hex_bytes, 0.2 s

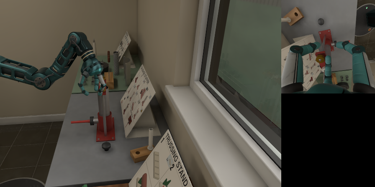R -211 473 961, 1 100 0, -83 1 56, 48, tips 0 -34 152, 30 17 152, -25 15 151. Base. Camera 766, 0 45 89, 100 -1 0

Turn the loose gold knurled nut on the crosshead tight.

70F7B87FF800800800A798008008008008008007DB81280A800800800
